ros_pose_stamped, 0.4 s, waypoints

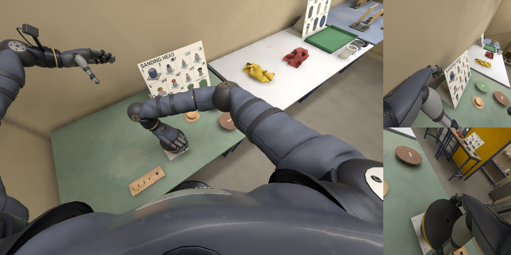R 376 44 120, 1 0 -100, -49 -87 -1, 96, tips 15 -24 116, 21 116 118, 4 118 119, -12 118 115, -27 109 99. L 630 271 343, -19 -72 -66, -97 26 0, 96, tips 15 28 114, 21 -121 115, 4 -122 116, -12 -122 112, -28 -118 92. Base. Camera 115 -9 690, 48 -7 -87, -14 -99 0
right_pose: {position: {x: 0.3757, y: 0.0440, z: 0.1199}, orientation: {x: -0.967, y: 0.255, z: -0.003, w: 0.002}}
right_gripper: {position: 0.0960}
right_thumb: {thumb_x: 0.0151, thumb_y: -0.0243, thumb_z: 0.1160}
right_index: {index_x: 0.0212, index_y: 0.1162, index_z: 0.1180}
right_middle: {middle_x: 0.0042, middle_y: 0.1177, middle_z: 0.1189}
right_ring: {ring_x: -0.0125, ring_y: 0.1182, ring_z: 0.1151}
right_little: {little_x: -0.0271, little_y: 0.1091, little_z: 0.0989}
left_pose: {position: {x: 0.6296, y: 0.2711, z: 0.3428}, orientation: {x: 0.556, y: -0.723, z: 0.249, w: 0.326}}
left_gripper: {position: 0.0960}
left_thumb: {thumb_x: 0.0149, thumb_y: 0.0276, thumb_z: 0.1142}
left_index: {index_x: 0.0211, index_y: -0.1207, index_z: 0.1147}
left_middle: {middle_x: 0.0041, middle_y: -0.1219, middle_z: 0.1158}
left_ring: {ring_x: -0.0123, ring_y: -0.1220, ring_z: 0.1121}
left_little: {little_x: -0.0285, little_y: -0.1177, little_z: 0.0917}
base: {forward: 0.0000, left: 0.0000, turn_left: 0.000}

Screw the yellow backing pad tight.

right_pose: {position: {x: 0.3755, y: 0.0432, z: 0.1200}, orientation: {x: -0.983, y: 0.183, z: -0.002, w: -0.003}}
right_thumb: {thumb_x: 0.0155, thumb_y: -0.0258, thumb_z: 0.1154}
right_index: {index_x: 0.0212, index_y: 0.1116, index_z: 0.1212}
right_middle: {middle_x: 0.0042, middle_y: 0.1094, middle_z: 0.1238}
right_ring: {ring_x: -0.0124, ring_y: 0.1089, ring_z: 0.1204}
right_little: {little_x: -0.0280, little_y: 0.0995, little_z: 0.1051}
left_pose: {position: {x: 0.6295, y: 0.2700, z: 0.3419}, orientation: {x: 0.557, y: -0.723, z: 0.249, w: 0.326}}
left_gripper: {position: 0.0953}
left_thumb: {thumb_x: 0.0156, thumb_y: 0.0272, thumb_z: 0.1138}
left_index: {index_x: 0.0211, index_y: -0.1215, index_z: 0.1141}
left_middle: {middle_x: 0.0041, middle_y: -0.1219, middle_z: 0.1159}
left_ring: {ring_x: -0.0124, ring_y: -0.1221, ring_z: 0.1121}
left_little: {little_x: -0.0287, little_y: -0.1179, little_z: 0.0918}
base: {forward: 0.0005, left: 0.0000, turn_left: 0.000}
